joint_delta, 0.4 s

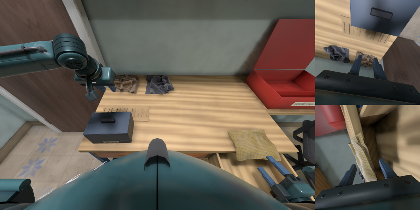R joints 54 94 -146 112 92 73 -110, 225 -453 779, 95 1 -32, -32 2 -95, 66. L joints 101 55 -96 123 73 -80 70, 464 204 988, 43 1 -90, -1 100 0, 32. Torso joints 368. Base. Head 0 49. Camera 108 0 1293, 66 0 -75, 0 -100 0

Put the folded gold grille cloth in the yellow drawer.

R502476554487539459495500 B500500500
